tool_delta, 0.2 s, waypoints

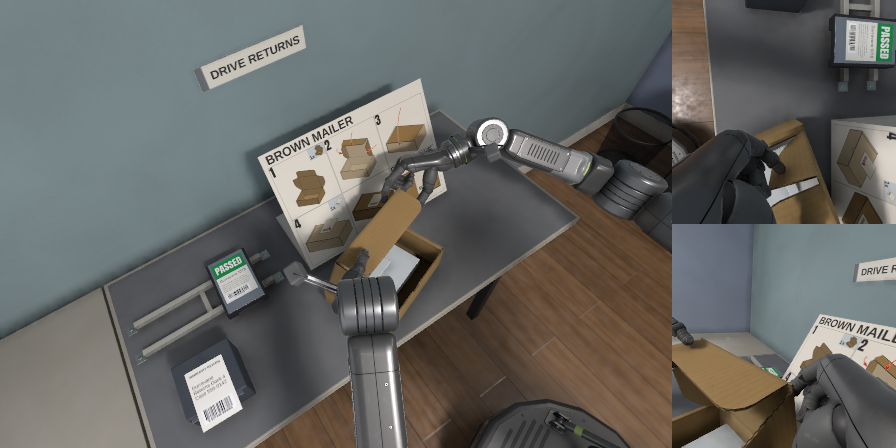R 77 650 492, -46 71 -54, -88 -43 20, 31, tips 13 15 124, 15 78 125, 6 43 74, -10 40 66, -22 39 60. L -15 627 325, 19 45 87, 37 -86 36, 39, tips 15 -10 125, 15 -85 126, 6 -44 74, -10 -40 66, -21 -39 59. Base. Camera 1644, -7 82 56, 100 8 0

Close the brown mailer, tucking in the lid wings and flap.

R501500501500501499499t503501500i500500500m500500500r500499500l501499500 L499500503499500500510t500504499i499489499m500500500r500500500l500500500 B500500500
